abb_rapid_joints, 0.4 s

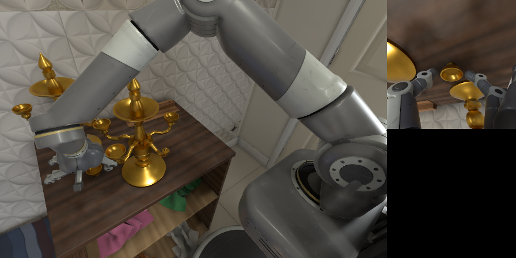R joints -18 56 40 94 -91 64 13, 561 392 36, 35 -12 -93, 40 91 3, 60, tips 0 -43 175, 30 124 157, 0 41 178, -30 123 159. Torso joints 736. Base. Camera 57 399 571, 59 -50 -63, -59 -80 8
MoveAbsJ [-17.9,55.7,40.4,94.2,-90.6,63.7,12.6], vmax, fine, tool0;
g_MoveTo 60.1;
Set_thumb [0.0,-42.8,175.5];
Set_index [30.3,124.3,156.9];
Set_middle [0.0,40.5,178.0];
Set_ring [-30.3,122.6,158.9];
Set_torso [736.2];
Set_base [0.0,0.0,0.0];

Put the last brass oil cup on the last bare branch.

MoveAbsJ [-17.9,55.7,40.4,94.3,-90.6,63.5,12.7], vmax, fine, tool0;
g_MoveTo 49.8;
Set_thumb [0.0,-37.8,175.5];
Set_index [30.3,123.7,157.4];
Set_middle [0.0,35.5,178.0];
Set_ring [-30.3,125.3,156.3];
Set_base [0.1,0.0,0.0];
